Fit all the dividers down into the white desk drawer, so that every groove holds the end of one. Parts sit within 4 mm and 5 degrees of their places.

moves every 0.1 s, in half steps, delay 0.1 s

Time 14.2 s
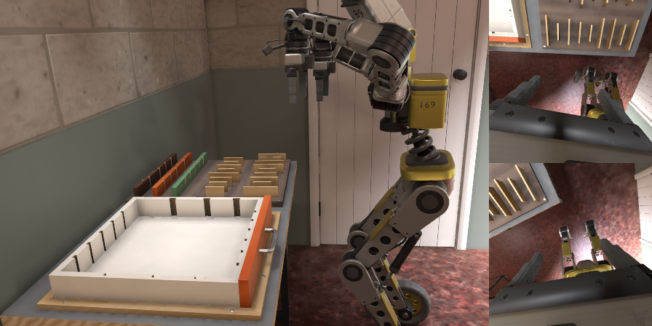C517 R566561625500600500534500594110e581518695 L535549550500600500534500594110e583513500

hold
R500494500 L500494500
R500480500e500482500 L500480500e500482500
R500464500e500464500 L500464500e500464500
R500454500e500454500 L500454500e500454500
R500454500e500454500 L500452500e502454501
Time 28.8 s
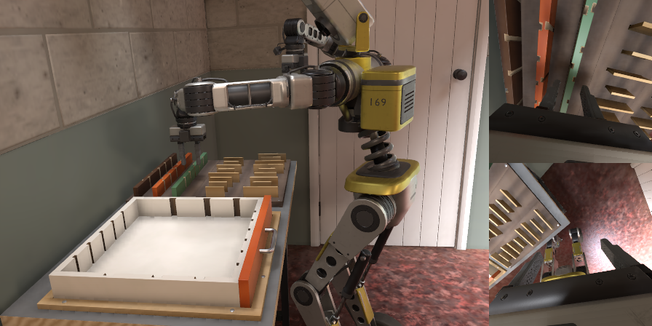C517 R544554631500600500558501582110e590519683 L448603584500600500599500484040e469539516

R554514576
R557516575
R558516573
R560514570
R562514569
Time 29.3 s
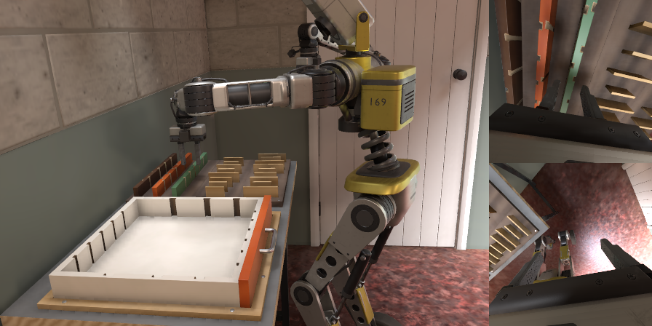C517 R559558652500600499558501582110e618528686 L448603584500600500599500484040e469539516

R563514567
R565516568
R566516567
R566514562
R561512555
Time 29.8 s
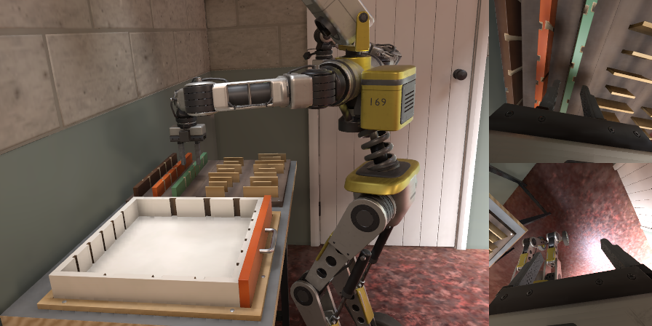C517 R575562668500600500558501582110e643535678 L448603584500600500599500484040e469539516

R546510541
R531506526
R516502513
hold
hold
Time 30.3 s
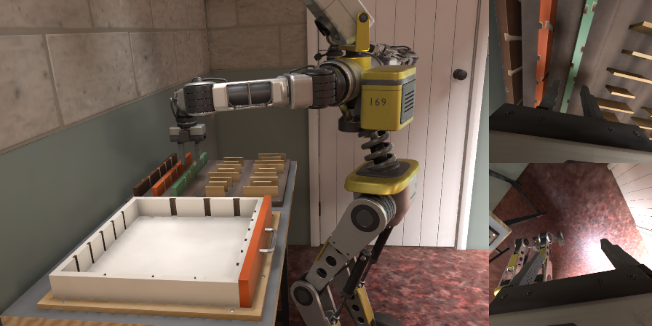C517 R588565680500600500558500582110e655537671 L448602584500600500599500484040e469539516

hold
hold
L500516500
L499532497
L499538497
L498536499
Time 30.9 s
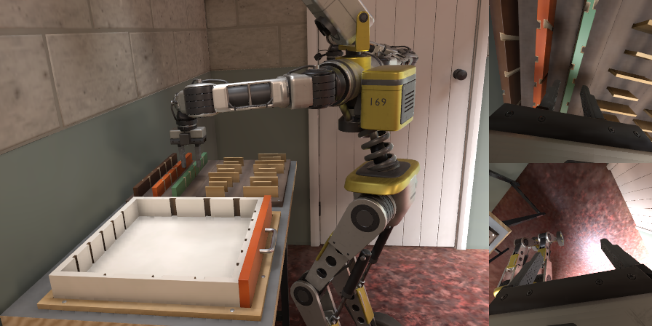C517 R588565680500600500558500582110e654537671 L448606584500600500599500484040e469540516

L500526500
L502514501
L500504500
hold
L500500500500500500460
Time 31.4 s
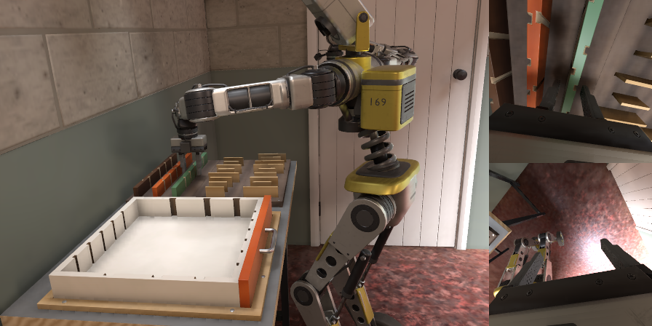C517 R588565680500600500558500582110e654537671 L448612584500600500599500484040e469543516

hold
hold
hold
L500498500
L500490500
L500478500
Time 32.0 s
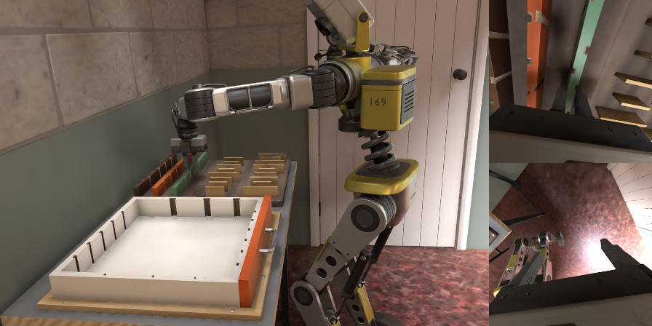C517 R588565680500600500558500582110e654537671 L448612584500600500599500484014e469543516

L499460502
L500444500
L500438500
L500438500
L500446500e501472498
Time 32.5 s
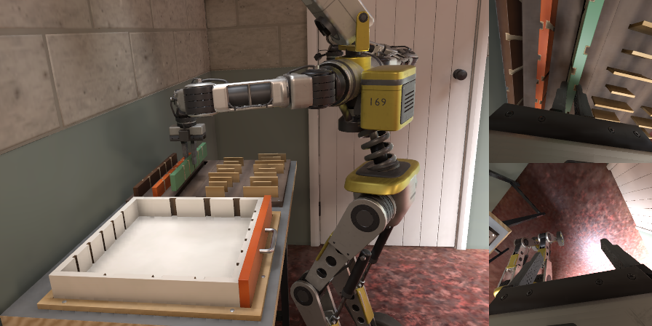C517 R588565680500600500558500582110e654537671 L448602584500600500599500484015e469538515

L500454500
L500472500
hold
hold
L502500488500496500500
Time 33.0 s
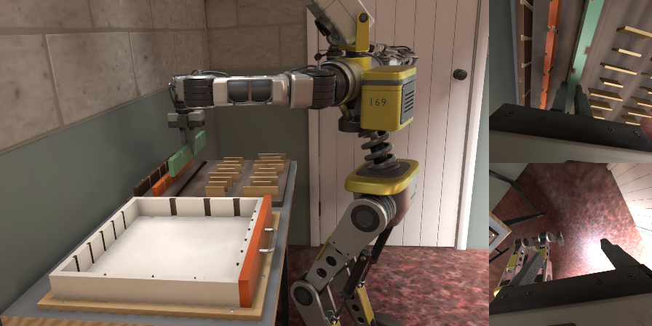C517 R588565680500600500558500582110e654537671 L448591584500600500599500484015e470534515

L507500472500492500500
L509500459500480500500
L512498454500468500500
L513498452500462500500
L511498451501462498500
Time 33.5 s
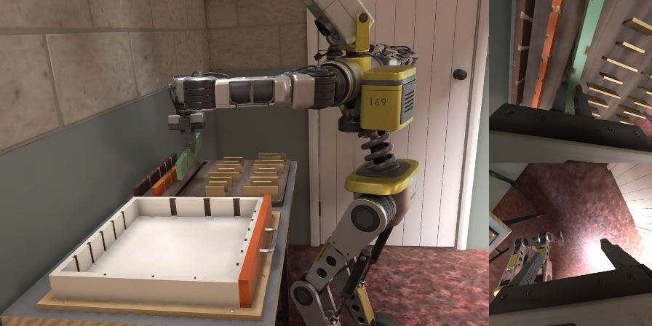C517 R588565680500600500558500582110e654537671 L450591576500600500600500499015e471534507

L511500451499464497500
L513500452498464499500
L513500452500462500500
L511498451500462500500
L511498451498462499500
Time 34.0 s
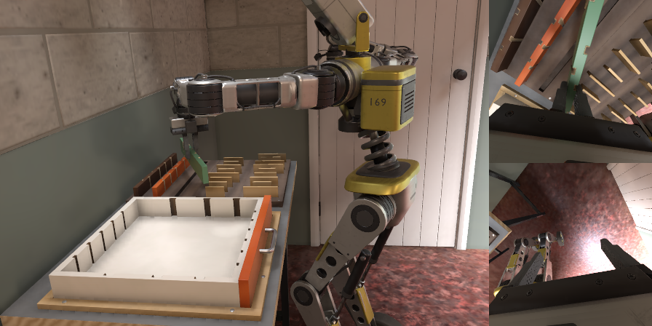C517 R588565680500600500558500582110e654537671 L453591564500600500595500530015e475535494

L511500451498464499500
L509500450500464500500
L509500450500462500500
L509498450500462500500
L507498451500464500500
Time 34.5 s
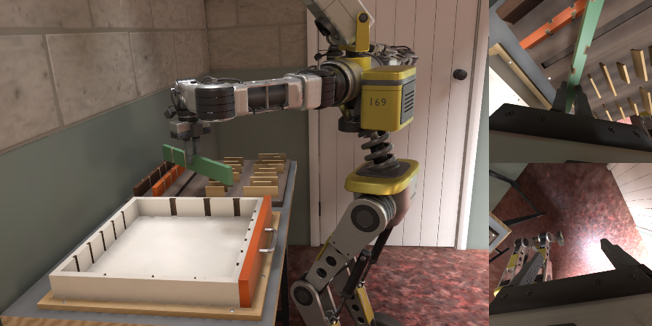C517 R588565680500600500558500582110e654537671 L456591549500600500576500565015e481536481

L505500450500464500500
L505500450498464499500
L505498450498462499500
L502498451500462500500
L500500450500464500500
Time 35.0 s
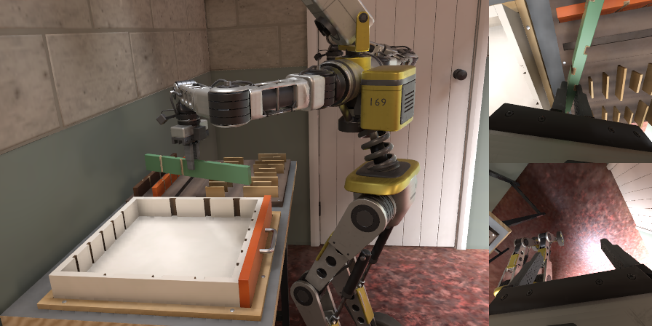C517 R588565680500600500558500582110e654537671 L457591535500600500548500588015e490537471

L500500450500464500500
L498498451500462500500
L496498450500462500500
L496500450498464499500
L493500450498464499500
